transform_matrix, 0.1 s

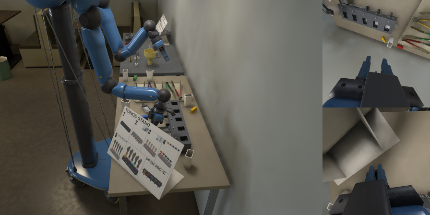R 372 -384 126, -29 -18 -94, -26 96 -10, 11. L 489 -9 400, 49 -27 -83, 4 96 -29, 33. Base. Camera 299 -1364 992, 10 81 -58, 99 -10 4
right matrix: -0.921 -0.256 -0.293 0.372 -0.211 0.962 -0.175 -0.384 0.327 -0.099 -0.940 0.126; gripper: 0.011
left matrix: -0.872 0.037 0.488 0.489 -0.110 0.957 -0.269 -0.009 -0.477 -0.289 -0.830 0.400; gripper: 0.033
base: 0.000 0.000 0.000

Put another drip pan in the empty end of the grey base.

right matrix: -0.926 -0.154 -0.345 0.370 -0.132 0.987 -0.087 -0.404 0.354 -0.035 -0.934 0.090; gripper: 0.000
left matrix: -0.872 0.037 0.488 0.490 -0.110 0.957 -0.269 -0.009 -0.476 -0.288 -0.831 0.400
